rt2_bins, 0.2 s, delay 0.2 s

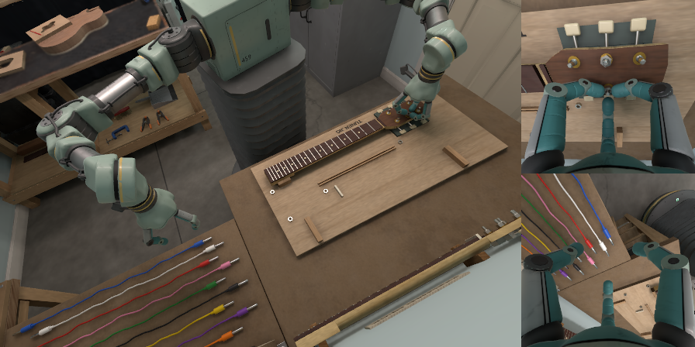R 420 -483 165, 0 0 -100, -36 93 0, 80, tips 0 -48 147, 42 24 147, -42 24 147. L 490 325 56, -3 -3 -100, -29 96 -2, 13, tips 0 14 132, 13 -7 133, -12 -7 133. Base. Camera 779 -344 739, -51 17 -84, 55 82 -16

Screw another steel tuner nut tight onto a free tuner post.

0 128 128 128 128 128 128 112 128 128 128 128 128 128 128 128 128 128 128 128 128 128 128 255 128 127 128 127 129 128 128 129 128 128 128 128
